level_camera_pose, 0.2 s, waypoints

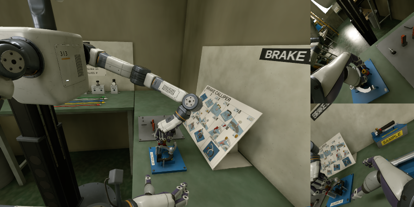R 41 390 307, 25 36 90, 96 0 -27, 96, tips 15 -12 123, 21 106 124, 4 106 125, -13 107 122, -28 104 102. L 56 406 544, 0 100 0, 100 0 9, 20, tips 15 -29 124, 24 -65 125, 6 -65 126, -10 -41 64, -22 -40 58. Base. Camera 474, 1 37 93, 100 -2 0
R510597327525536590596500473096t500500500i500500500m500500500r500500500l500500500 L514601386500600500600500509020t500500500i500500500m500500500r500500500l500500500 B500500500

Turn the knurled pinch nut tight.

L514601387500600500584500555020r500500501l500500502
